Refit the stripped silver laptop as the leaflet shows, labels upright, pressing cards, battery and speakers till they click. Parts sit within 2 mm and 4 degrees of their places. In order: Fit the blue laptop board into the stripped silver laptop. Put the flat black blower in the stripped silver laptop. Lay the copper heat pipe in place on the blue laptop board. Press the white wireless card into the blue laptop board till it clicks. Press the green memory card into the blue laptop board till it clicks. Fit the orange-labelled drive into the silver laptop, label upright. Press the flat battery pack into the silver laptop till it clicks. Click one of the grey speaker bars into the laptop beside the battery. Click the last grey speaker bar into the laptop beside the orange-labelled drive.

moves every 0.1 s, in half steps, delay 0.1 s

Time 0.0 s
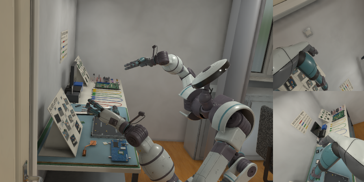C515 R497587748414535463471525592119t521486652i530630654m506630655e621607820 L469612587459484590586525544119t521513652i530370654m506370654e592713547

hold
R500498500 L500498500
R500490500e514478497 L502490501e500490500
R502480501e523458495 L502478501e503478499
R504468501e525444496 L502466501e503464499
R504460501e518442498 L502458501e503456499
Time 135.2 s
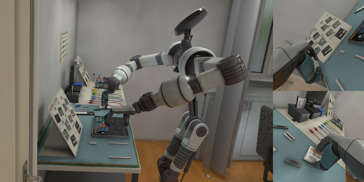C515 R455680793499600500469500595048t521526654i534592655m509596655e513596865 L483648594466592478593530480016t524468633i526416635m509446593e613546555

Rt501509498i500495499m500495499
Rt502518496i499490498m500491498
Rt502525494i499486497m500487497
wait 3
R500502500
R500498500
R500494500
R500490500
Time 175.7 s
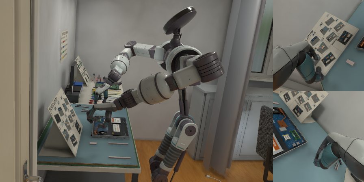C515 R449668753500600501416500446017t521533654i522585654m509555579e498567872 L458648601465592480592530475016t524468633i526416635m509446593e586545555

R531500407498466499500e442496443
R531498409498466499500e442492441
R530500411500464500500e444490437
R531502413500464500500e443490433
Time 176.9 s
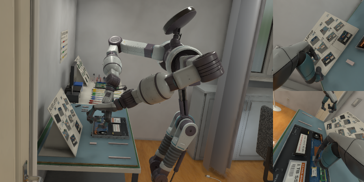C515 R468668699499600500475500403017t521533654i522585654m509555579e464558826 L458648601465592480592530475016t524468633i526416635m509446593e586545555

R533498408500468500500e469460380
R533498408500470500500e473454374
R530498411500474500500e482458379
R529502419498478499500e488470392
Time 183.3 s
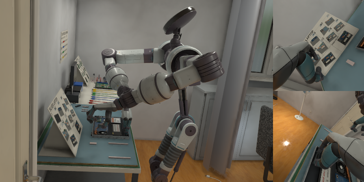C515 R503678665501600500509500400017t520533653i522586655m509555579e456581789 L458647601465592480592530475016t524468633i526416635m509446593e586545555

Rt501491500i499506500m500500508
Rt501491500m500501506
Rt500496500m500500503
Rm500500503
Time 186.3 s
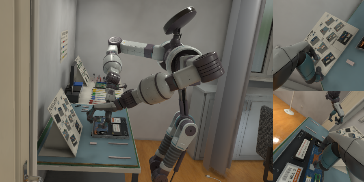C515 R468662697491600496496496400025t522527653i522589655m509554593e465559828 L458648601465592480592530475016t524468633i526416635m509446593e586545555

R418496604495516507500e551478588
R419498603496518505500
R421500603497518501500
R419500603498518499500
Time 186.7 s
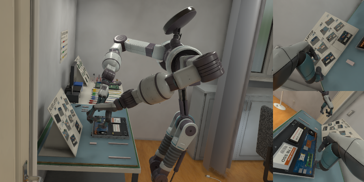C515 R452661717486599494485492402025t522527653i522589655m509554593e475556846 L458648601465592480592530475016t524468633i526416635m509446593e586545555

R417500602498518499500e552500563
R417504602501518498500e557536571
R420506605501518496500e552536561
R418506604500518494500
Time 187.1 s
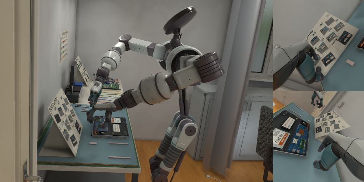C515 R436661738486599494472490404025t522527653i522589655m509554593e486556859 L458648601465592480592530475016t524468633i526416635m509446593e586546555

R417504602500518494500
R417508602503516492500
R417510602503516491500
R417510602503514491500e512524513
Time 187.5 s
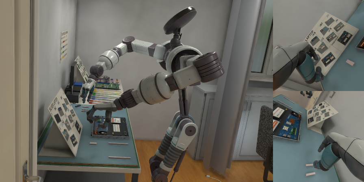C515 R420663759490599496461492408025t522527653i522589655m509554593e493558867 L458648601465592480592530475016t524468633i526416635m509446593e586546555

R417512602503514491500e506522506
R422512593503512491500e500522500
R430510583503510492500e495520496
R444508567504508495500
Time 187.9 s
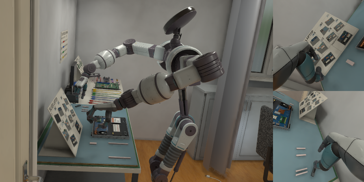C515 R404665779497600498452497412025t522527653i522589655m509554593e494564868 L458647601465592480592530475016t524468633i526416635m509446593e586545555

R457508555503506497500
R470504536
R480502525
R492502512
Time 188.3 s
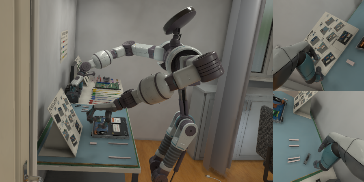C515 R394666790500600499449499414025t522527653i522589655m509554593e493567868 L458648601465592480592530475016t524468633i526416635m509446593e586545555

hold
hold
hold
hold
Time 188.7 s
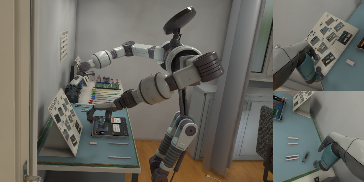C515 R393666792500600500449500414025t522527653i522589655m509554593e493567867 L458648601465592480592530475016t524468633i526416635m509446593e586545555

R506508494
R515516488
R526530480
R532540475e499502497
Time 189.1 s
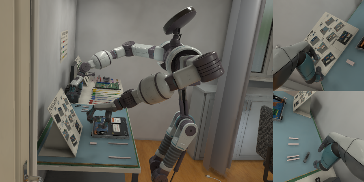C515 R395668791500600500448500414025t522527653i522589655m509554593e493568867 L458648601465592480592530475016t524468633i526416635m509446593e586545555

R532548475
R523546483
R513540492
R506528496
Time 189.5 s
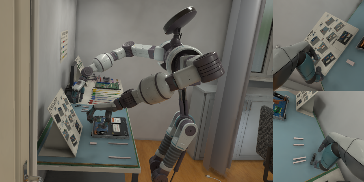C515 R400676786500600500448500414025t522527653i522589655m509554593e493569867 L458647601465592480592530475016t524468633i526416635m509446593e586546555

R498516499
R500514500
R502510501
hold
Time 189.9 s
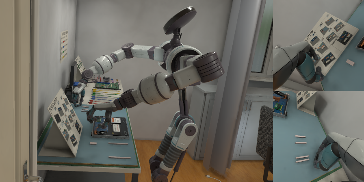C515 R401681786500600500448500414025t522527653i522589655m509554593e493572866 L458648601465592480592530475016t524468633i526416635m509446593e586546555

hold
R500504500t500499500
hold
Rt500503500
Rt500504500
hold
Rt500504500
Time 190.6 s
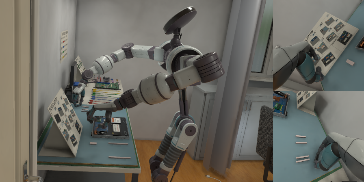C515 R401681786500600500448500414024t521528653i522590655m509554593e493572866 L458648601465592480592530475016t524468633i526416635m509446593e586546555

hold
hold
Rt501504500
hold
Rt501505500
Rt500505500
hold
Rt500506500
hold
Rt501507499
Rt501508499
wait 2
Rt501508498i501492499m500500499
Rt502517495i502484497m500499496
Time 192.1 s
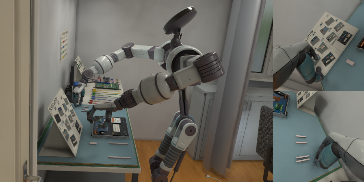C515 R401680786500600500448500414020t521532654i522590655m509554593e493571866 L458647601465592480592530475016t524468633i526416635m509446593e586546555

Rt502524493i503478495
Rm500500496
Rm500500496
Rm500500496
